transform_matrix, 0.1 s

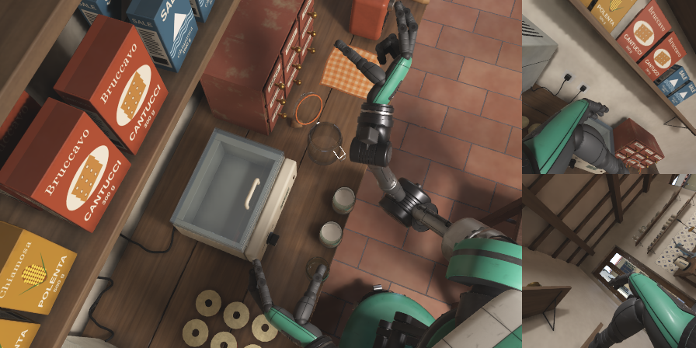R 423 -478 568, 74 -60 30, -67 -64 38, 96, tips 15 -12 123, 24 105 124, 6 106 125, -10 40 67, -21 39 60. L 413 -51 412, 29 -94 -17, -95 -30 5, 96, tips 15 12 123, 21 -106 124, 4 -106 125, -13 -107 122, -28 -104 102. Camera 334 79 1305, 21 -29 -93, -92 -39 -8
right matrix: 0.038 -0.670 0.741 0.423 0.481 -0.638 -0.601 -0.478 0.876 0.379 0.298 0.568; gripper: 0.096; thumb: 0.015 -0.012 0.123; index: 0.024 0.105 0.124; middle: 0.006 0.106 0.125; ring: -0.010 0.040 0.067; little: -0.021 0.039 0.060
left matrix: 0.098 -0.951 0.292 0.413 -0.144 -0.304 -0.942 -0.051 0.985 0.050 -0.166 0.412; gripper: 0.096; thumb: 0.015 0.012 0.123; index: 0.021 -0.106 0.124; middle: 0.004 -0.106 0.125; ring: -0.013 -0.107 0.122; little: -0.028 -0.104 0.102

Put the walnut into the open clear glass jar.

right matrix: -0.060 -0.685 0.726 0.448 0.619 -0.596 -0.511 -0.487 0.783 0.418 0.460 0.578; middle: 0.005 0.106 0.125
left matrix: 0.097 -0.951 0.292 0.413 -0.144 -0.304 -0.942 -0.051 0.985 0.050 -0.166 0.412
